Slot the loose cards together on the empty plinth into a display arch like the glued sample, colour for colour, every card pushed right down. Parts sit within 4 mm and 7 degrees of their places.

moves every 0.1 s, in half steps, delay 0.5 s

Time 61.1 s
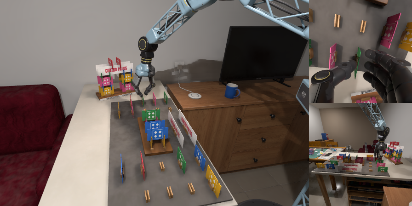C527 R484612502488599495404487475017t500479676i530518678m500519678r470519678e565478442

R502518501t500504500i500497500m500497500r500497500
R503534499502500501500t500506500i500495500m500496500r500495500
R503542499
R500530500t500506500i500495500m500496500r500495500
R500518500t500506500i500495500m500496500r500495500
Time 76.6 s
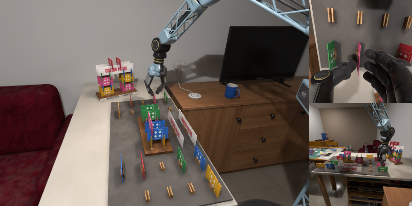C527 R502612507488599497403488480016t500479676i530519678m500518678r470518678e573469445

R500518500t500506500i500494500m500494500r500494500
R500508500t500506500i500494500m500494500r500495500
Rt500506500m500494500r500494500
R500496500t500502499i500498499m500498499r500499499
R500470500t500506497i500496498m500497498r500497498
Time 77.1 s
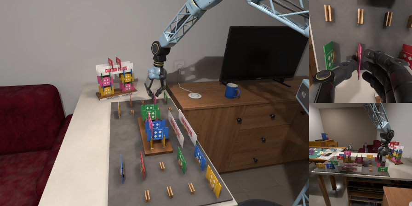C527 R502619507488599497403488481009t500482676i530514679m500515678r470514678e572473447

R500440496t500511494i500494496m500495496r500496497
R502404480i500494497r500495498e516432463
R504390458t500511495i500493497m500494498r500494498
R504396428
R508416402
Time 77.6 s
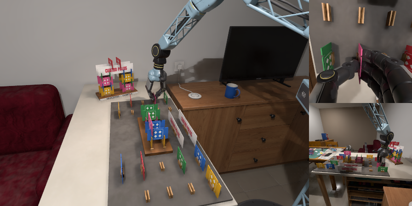C527 R502620507488599497403487481000t500487677i530509679m500509679r470509678e572473447

R509440384i500494498
R509458374
R508474367
R509482365
R509490365498500499500
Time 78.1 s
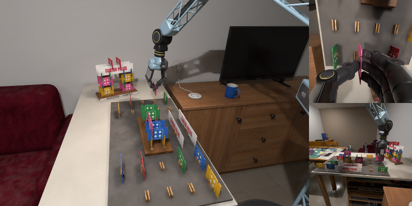C527 R503597497487599498403487481000t500488675i530508678m500509678r470509678e578452434

R509498365
R509502365e502468427
R509502365e502472424
R509502365
R510504368
